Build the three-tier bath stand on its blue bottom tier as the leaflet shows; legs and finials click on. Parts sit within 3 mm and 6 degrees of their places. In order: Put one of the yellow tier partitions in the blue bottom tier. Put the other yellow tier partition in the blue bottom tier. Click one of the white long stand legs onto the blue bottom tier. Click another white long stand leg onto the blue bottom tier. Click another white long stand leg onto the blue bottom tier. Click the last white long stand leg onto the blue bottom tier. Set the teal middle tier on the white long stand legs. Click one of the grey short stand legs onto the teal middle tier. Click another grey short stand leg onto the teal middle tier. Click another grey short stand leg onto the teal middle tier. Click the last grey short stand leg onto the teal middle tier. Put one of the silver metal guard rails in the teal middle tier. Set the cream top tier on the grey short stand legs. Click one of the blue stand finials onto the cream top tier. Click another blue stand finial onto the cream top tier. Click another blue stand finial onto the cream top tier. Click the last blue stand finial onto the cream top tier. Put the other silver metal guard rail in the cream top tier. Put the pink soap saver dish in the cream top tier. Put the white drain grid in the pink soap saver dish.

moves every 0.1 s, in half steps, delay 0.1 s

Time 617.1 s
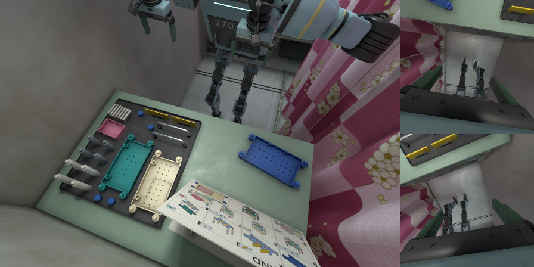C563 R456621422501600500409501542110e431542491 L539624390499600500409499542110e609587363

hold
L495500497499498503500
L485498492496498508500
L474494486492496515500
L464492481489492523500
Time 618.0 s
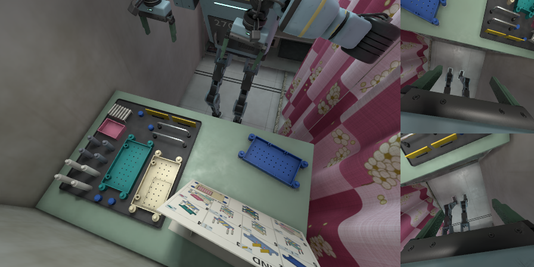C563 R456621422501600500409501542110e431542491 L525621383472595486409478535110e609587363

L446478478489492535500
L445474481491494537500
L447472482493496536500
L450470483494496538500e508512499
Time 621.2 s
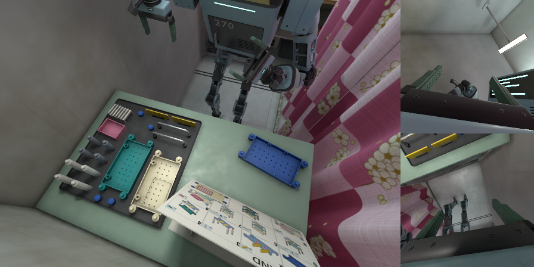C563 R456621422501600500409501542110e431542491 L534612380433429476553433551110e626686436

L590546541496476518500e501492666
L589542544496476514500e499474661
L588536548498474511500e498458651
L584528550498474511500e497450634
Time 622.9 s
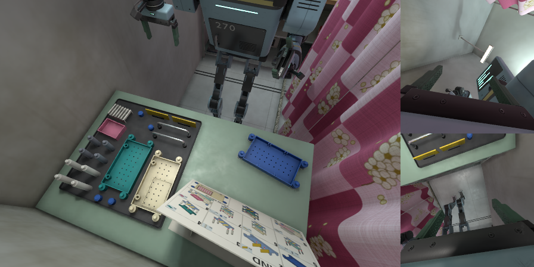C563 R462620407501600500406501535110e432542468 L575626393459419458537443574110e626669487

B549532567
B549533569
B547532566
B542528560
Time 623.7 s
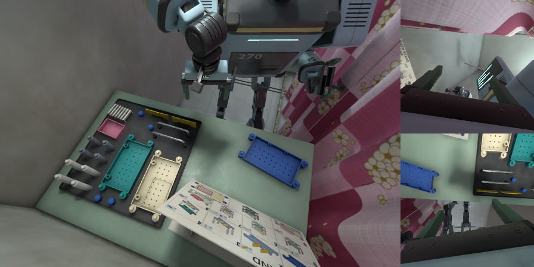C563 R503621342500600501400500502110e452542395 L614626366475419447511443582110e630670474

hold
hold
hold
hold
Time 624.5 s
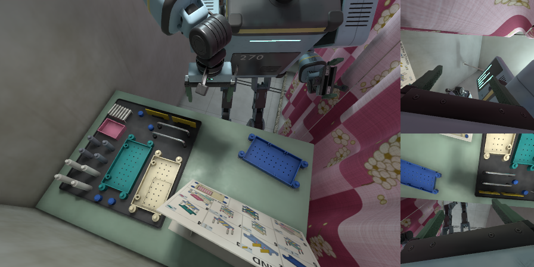C563 R502620343501600500400501502110e451542397 L614626368475419447510443582110e630670475

R470476491484510503500e462518525
R458470489480512505500e455524530
R453464484476514504500e450532532
R448464484474516505500e447538531
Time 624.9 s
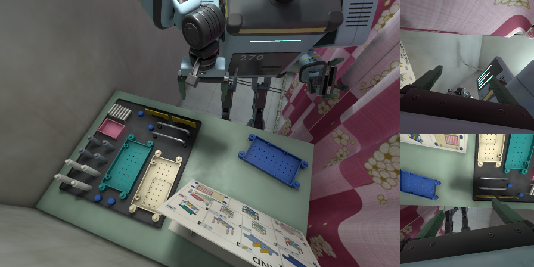C563 R495615341498599487401499510110e442548403 L614626367475419447510443582110e630670475

R446460483473516507500e458532537
R446458483473516507500
R444458485473518507500
R447458486472516505500
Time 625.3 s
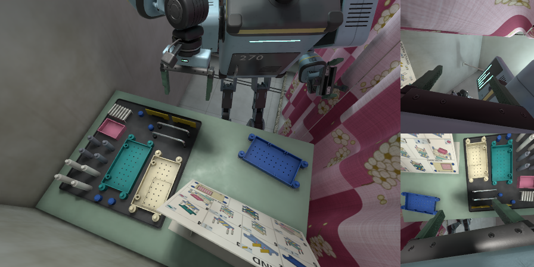C563 R483606337491594468403499523110e434553411 L614626367475419447510443582110e630670475

R454466488479514505500
R463474489482512504500
R476482491489508504500
R486490496492504503500
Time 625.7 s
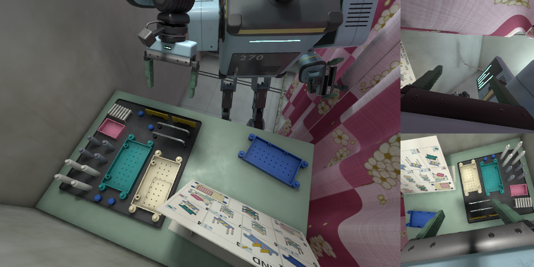C563 R474599334485588454405500532110e431556417 L614626367475419447510443582110e630670475

R495494497
hold
hold
R500500500
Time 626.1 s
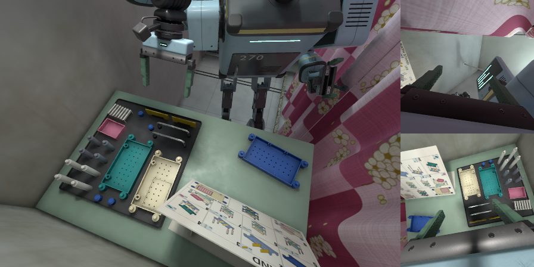C563 R473598334483587453406500533110e431557417 L614626367475419447510443582110e630670475

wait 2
R497508503502504499460
R492516509504510499460
R487526513504516499460
R484534516506522498460
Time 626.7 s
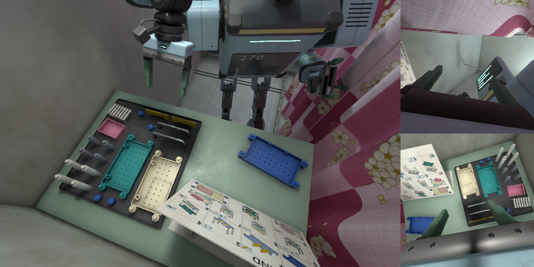C563 R471601336481588456408500540077e431557418 L614626367475419447510443582110e630670475

R480544522509528495460
R475552527511532494460
R476554529511534494470
R476554529508536493500
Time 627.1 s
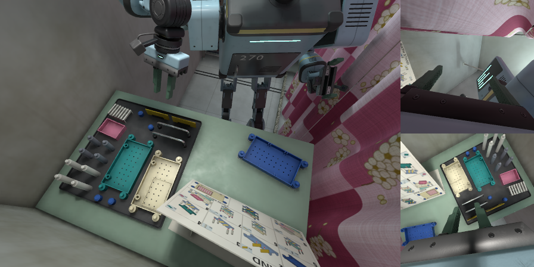C563 R466612341475591467420500560019e430558417 L614626367475419447510443582110e630670475

R476556529508536493500
R475556527508534491500
R477556527508534491500
R478554529508536491500
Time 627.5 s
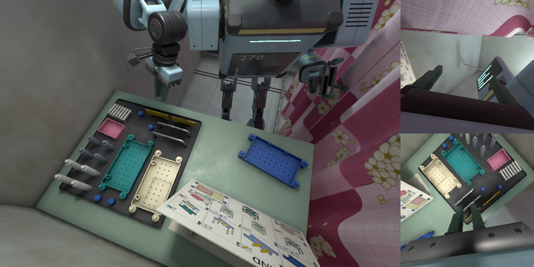C563 R461624347474594479438501579018e427562417 L614626367475419447510443582110e630670475

R478554529508536491500
R478554529507534489500
R478554529505534490500
R480556528503536491500
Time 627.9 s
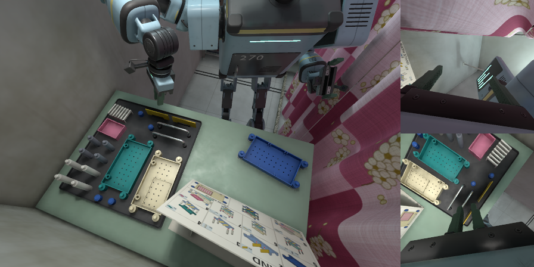C563 R456636353478597491461500592018e423568419 L614626367475419447510443582110e630670475

R479554526503534491500
R479554526502534489500
R479554526502536489500
R479554526502534489500
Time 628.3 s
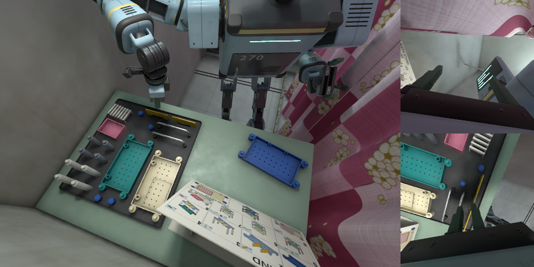C563 R452648358485599498487500599018e420575422 L614626367475419447510443582110e630670475

R479554526501534489500
R479554526499536490500
R479554526499536490500
R480552523498534488500
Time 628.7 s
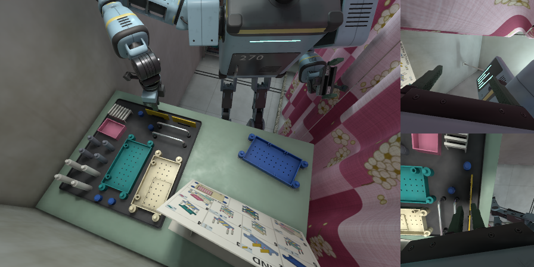C563 R448660364493600501514500599018e420576427 L614626368475419447510443582110e630670475

R484544520497528491500
R484536516498522494500
R491530510499516496500
R494524506499510496500
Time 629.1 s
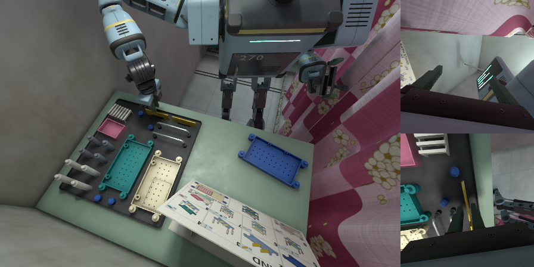C563 R445669367499600500531500595018e420575429 L614626368475419447510443582110e630670475

R497514505
R499504503500502500500
hold
hold
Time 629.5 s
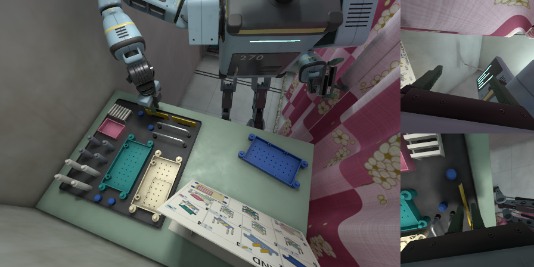C563 R444671367500600500533500594018e420575429 L614626367475419447510443582110e630670475

hold
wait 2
R502504493
R503508491
R502510493
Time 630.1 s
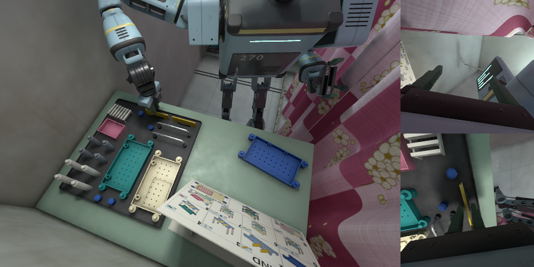C563 R445671366500600500533500594018e420577428 L614626367475419447510443582110e630670475

R501514497
R500524500
R500532500
R500528500
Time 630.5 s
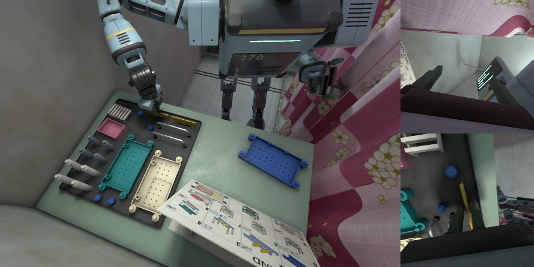C563 R445676366500600500533500594018e418580426 L614626368475419447510443582110e630670475

R500520500
R500510500
hold
hold
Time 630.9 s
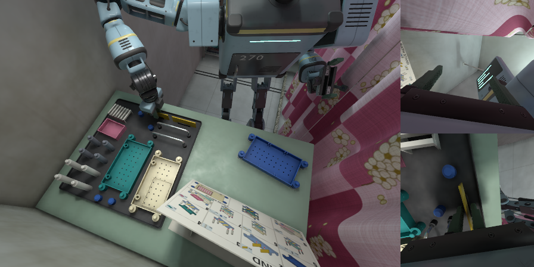C563 R445679366500600500533500594018e417582425 L614626367475419447510443582110e630670475

R500500500500500500482
hold
hold
hold
hold
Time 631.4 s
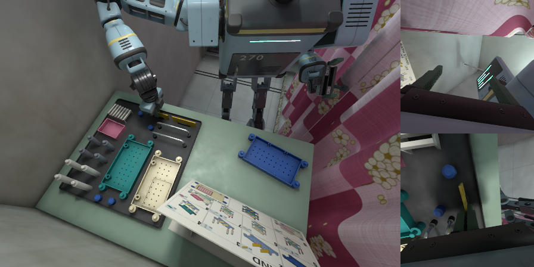C563 R445679366500600500533500594003e417582425 L614626367475419447510443582110e630670475

hold
R500488500
R502472499
R508452497499498498500
R519442494499496498500
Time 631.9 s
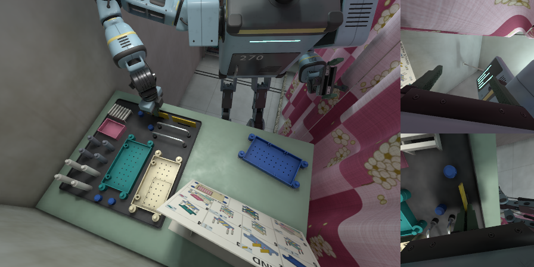C563 R445675366500600500533500594003e419578427 L614626367475419447510443582110e630670475

R550448485500492500500
R577462478502486499500
R571482480502486499500
R552494485500490500500
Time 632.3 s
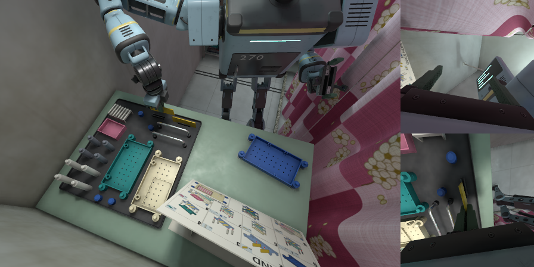C563 R457665363500600500526500597003e417584423 L614626367475419447510443582110e630670475

R542500488500492500500
R542502488500492500500
R542502488500492500500
R542502488499494498500e501672460
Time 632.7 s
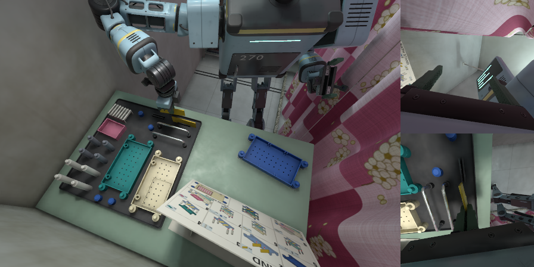C563 R466664360500600500520500598003e413606415 L614626368475419447510443582110e630670475

R540502488500494500500e519656449
R542500488501490502500
R544500487502490499500
R550500485500490500500
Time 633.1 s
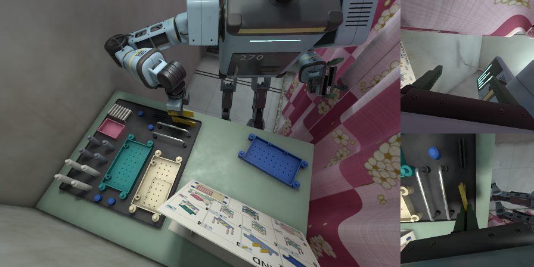C563 R475664358500600500514500599003e418632404 L614626367475419447510443582110e630670475

R571502478500486500500e550562409
R592502471500482500500e560540389
R600500466500480500500e562514384
R602498465500478500500e564494390
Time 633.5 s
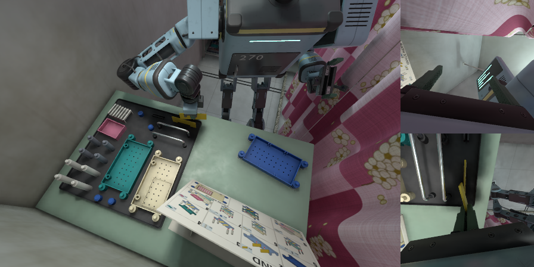C563 R491664352500600500503500600003e430641381 L614626367475419447510443582110e630670475

R600500466499476498500e565482400
R600502464499476498500e564470409
R599504462499476498500e566460414
R598504458499474498500e569450422
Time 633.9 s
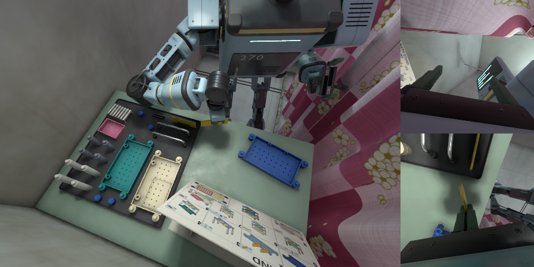C563 R513665345500600500485500599003e445635360 L614626367475419447510443582110e630670475

R595504457499474498500e569444430
R597502457499474498500e573436435
R596504453499472498500e578440444
R595504449499468498500e584464455
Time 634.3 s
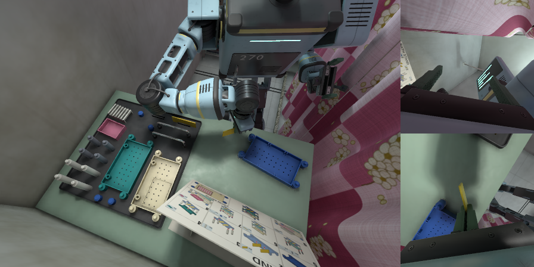C563 R535665336499600500465500594003e462622346 L614626367475419447510443582110e630670475

R592504448499466498500e587486464
R590506447499466498500
R584506442499464498500
R578510442501464497500
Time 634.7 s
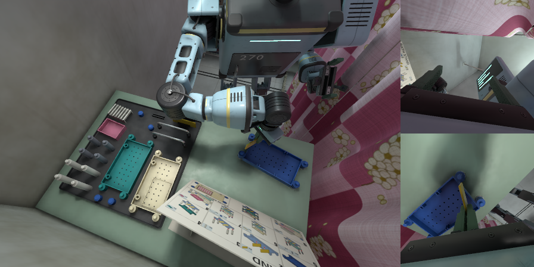C563 R554666325499600500443499582003e481620339 L614626367475419447510443582110e630670475

R569510441499464498500
R559510442499464498500
R543508452499468496500
R528510463499476498500
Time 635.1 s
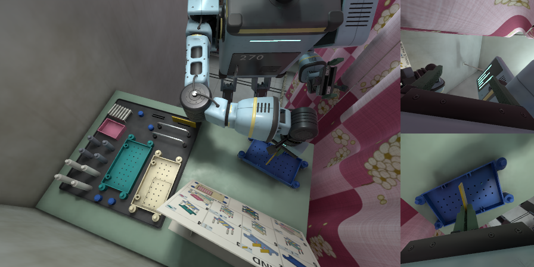C563 R569668313499600500423499564003e496618338 L614626367475419447510443582110e630670475

R516512473499484498500
R511514484499490498500
R504510492
R501504497502498499500
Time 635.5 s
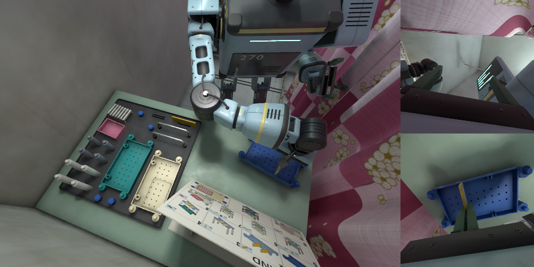C563 R572671308500600499417500556003e500619338 L614626367475419447510443582110e630670475

hold
R500500500500500500500
R500500500
hold
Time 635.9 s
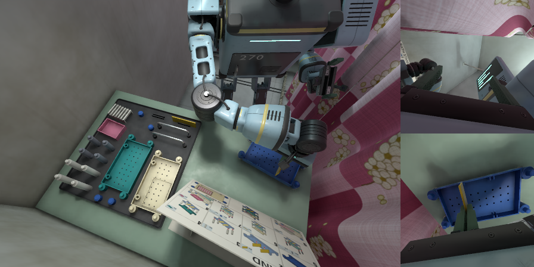C563 R572671308500600500417500555003e500619338 L614626367475419447510443582110e630670475

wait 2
R503500501
R506502504
R504506507
R501510504
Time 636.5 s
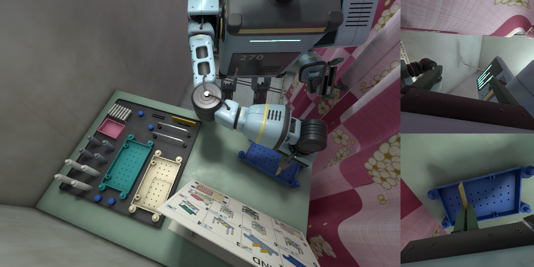C563 R573671308500600500417500555003e501620338 L614626367475419447510443582110e630670475

R500510500
R500510500
R500512500
R500512500
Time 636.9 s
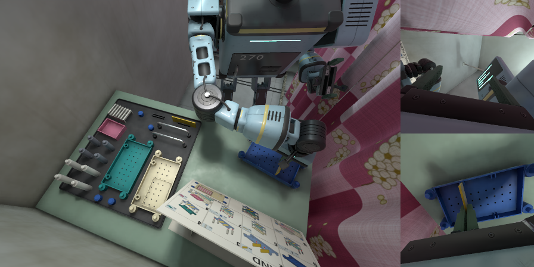C563 R573673309500600500417500555003e501621338 L614626367475419447510443582110e630670475

R500512500
R500512500
R500512500
R500510500
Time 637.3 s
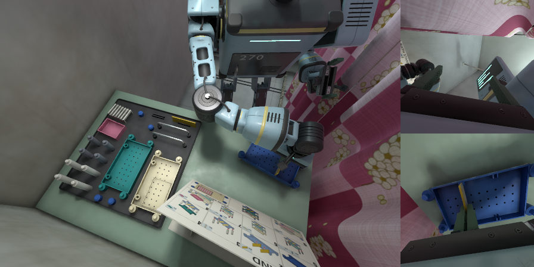C563 R573676308500600500417500555003e501622338 L614626367475419447510443582110e630670475

R500510500
R500508500
R500500500
hold
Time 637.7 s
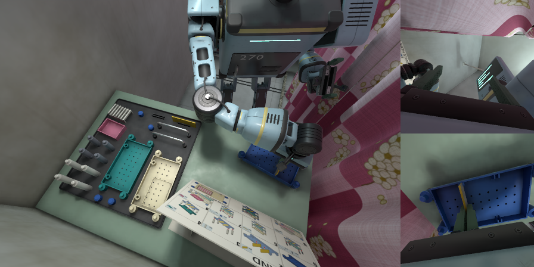C563 R573677308500600500417500555003e501623338 L614626367475419447510443582110e630670475

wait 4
R500500500500500500515
hold
hold
hold
